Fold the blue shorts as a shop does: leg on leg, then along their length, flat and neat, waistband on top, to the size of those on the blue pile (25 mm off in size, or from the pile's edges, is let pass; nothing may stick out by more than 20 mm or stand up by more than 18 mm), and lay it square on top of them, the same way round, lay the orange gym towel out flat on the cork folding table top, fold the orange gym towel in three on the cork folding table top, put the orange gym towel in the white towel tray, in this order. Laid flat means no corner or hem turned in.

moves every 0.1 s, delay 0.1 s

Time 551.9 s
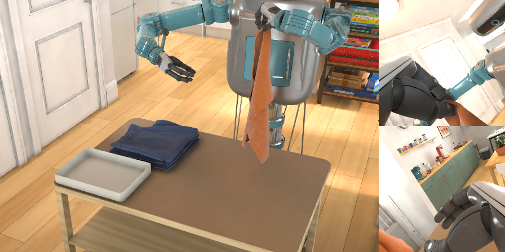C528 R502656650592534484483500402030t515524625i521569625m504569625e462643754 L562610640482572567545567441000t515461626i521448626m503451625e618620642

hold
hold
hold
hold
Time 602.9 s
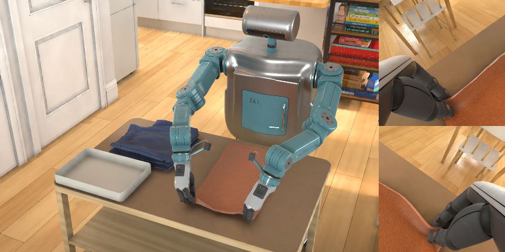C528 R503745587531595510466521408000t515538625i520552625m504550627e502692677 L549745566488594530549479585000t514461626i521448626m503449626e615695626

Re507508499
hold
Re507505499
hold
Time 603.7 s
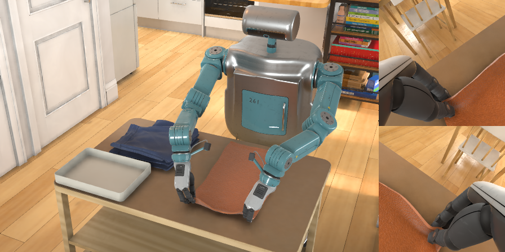C528 R503746587531594510466521408000t515538625i520553625m504551626e508697676 L549745566488594530549479585000t514460625i521446626m503448625e615695626

Rt500480500i500521500m501523500 Lt501521499i499480499m501480500
Rt500486500i500513499m501514499 Li499485499m500487500
Ri500505500m500506499
Lt500502500i500498500
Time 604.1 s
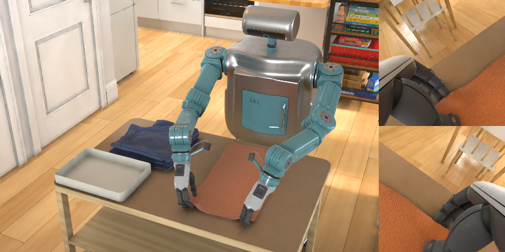C528 R503745587531595510466521408038t515521625i521573625m504573626e508697676 L549745565488594530549479585036t515479624i521427625m504428625e614695626

hold
hold
hold
R499500499
L500500499
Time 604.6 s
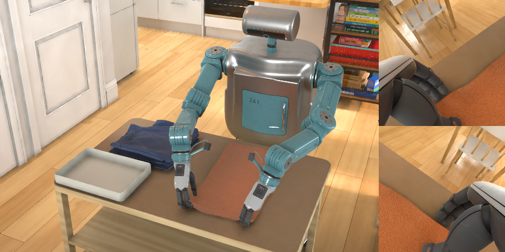C528 R503745587531595510466521408040t515519624i521574626m504574625e508696676 L549745565488594530549479585041t515481624i521425625m504426625e614695626

R499500498 L500500498
R499500498 L499499498
R499499497 L499500497
R498500497 L499500497
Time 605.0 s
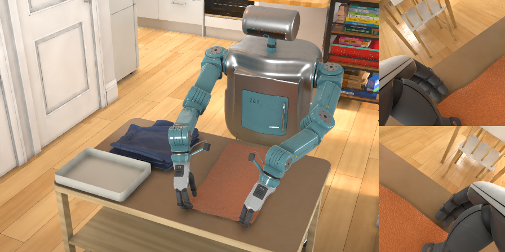C528 R503745586531595510466521408040t515519624i521574626m504574625e509692675 L549745565488594530549479585041t515481624i521425625m504426625e612693627

hold
L500499498
L499500498
L499500499
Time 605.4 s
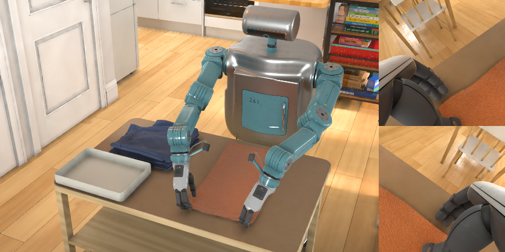C528 R502745586531595510466521408040t515519624i521574626m504574625e511688674 L548745564488594530549479585041t515481624i521425625m504426625e610692627

hold
hold
hold
hold
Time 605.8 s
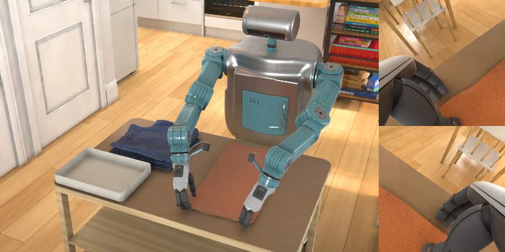C528 R502745585531595510466521408040t515519624i521574626m504574625e511688673 L548745564488594530549479585041t515481624i521425625m504426625e609691628

hold
R499496499499500500500 L500497499499500500500
R498492498498500500500 L500493499498500501500
R498489499497500501500e486518507 L501489500497500502500
R499487501497500502500e483521509 L501486500497500502500
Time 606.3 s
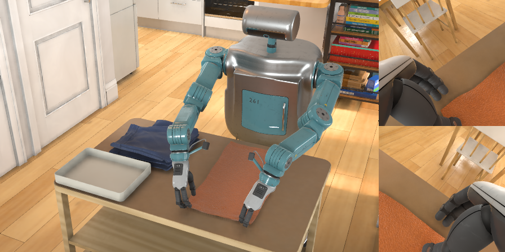C528 R502743585531595508466519408040t515519624i521574626m504574625e509690674 L548743563487595528549481585041t515481624i521425625m504426625e611692627

R500483502496499502500 L502482500496500502500
R499479502495500502500 L502479501495501501500
R499477503496500504500 L503477502494501501500
R500478505496500505500 L504477503494500500500
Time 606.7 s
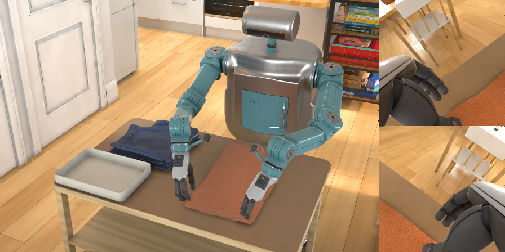C528 R501735585527596502466511407040t515519624i521574626m504574625e503698678 L549735563485596522550488586041t515481624i521425625m504426625e619694624

R501478507496499505500 L505478505494500500500
R500479508496499504500 L505479505494500500500
R501481507497500504500 L505482505495500500500
R500485507498500503500 L505485505496500500500
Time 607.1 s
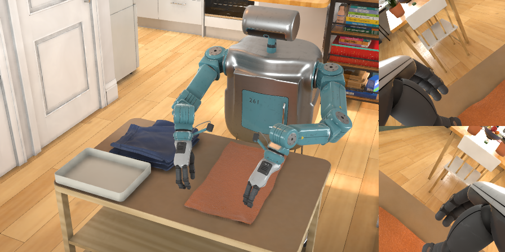C528 R501726588520598496466503406040t515519624i521574626m504574625e498701681 L551726565485598513550497587041t515481624i521425625m504426625e627694622

R501490506498500502500 L504489504497501500500e511496498
R500493504499500502500 L503492503498501500500
R500496502
hold
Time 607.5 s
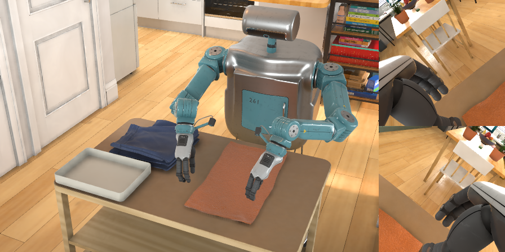C528 R501722590516599494465500406040t515519624i521574626m504574625e496703683 L552722566485598509550500586041t515481624i521425625m504426625e631693621

hold
hold
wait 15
R501502499 L499502500499499499500
R501505498500501501500 L498505499499499498500
